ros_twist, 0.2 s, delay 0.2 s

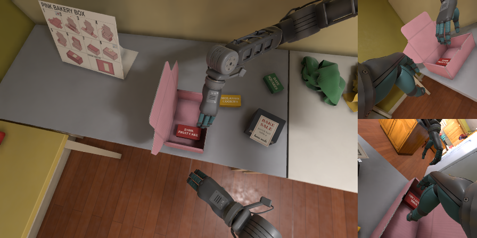R 527 40 925, 18 2 -98, -2 100 2, 84, tips 15 -3 124, 21 96 126, 4 96 125, -12 97 121. L 507 290 932, 32 -17 -93, -80 47 -37, 49, tips 15 -15 124, 21 -79 125, 4 -79 125, -13 -79 122. Base. Camera 541 273 1545, 14 -29 -95, -98 -18 -9

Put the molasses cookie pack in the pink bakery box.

right_twist: {linear: {x: -0.154, y: -0.196, z: -0.027}, angular: {x: -0.03, y: 0.27, z: 0.11}}
right_gripper: {position: 0.084}
right_thumb: {thumb_x: 0.000, thumb_y: 0.000, thumb_z: 0.000}
right_index: {index_x: 0.000, index_y: 0.000, index_z: 0.000}
right_middle: {middle_x: 0.000, middle_y: 0.000, middle_z: 0.000}
right_ring: {ring_x: 0.000, ring_y: 0.000, ring_z: 0.000}
left_twist: {linear: {x: 0.000, y: 0.000, z: 0.000}, angular: {x: 0.00, y: 0.00, z: 0.00}}
left_gripper: {position: 0.049}
left_thumb: {thumb_x: 0.000, thumb_y: 0.000, thumb_z: 0.000}
left_index: {index_x: 0.000, index_y: 0.000, index_z: 0.000}
left_middle: {middle_x: 0.000, middle_y: 0.000, middle_z: 0.000}
left_ring: {ring_x: 0.000, ring_y: 0.000, ring_z: 0.000}
cmd_vel: {linear: {x: 0.000, y: 0.000}, angular: {z: 0.00}}
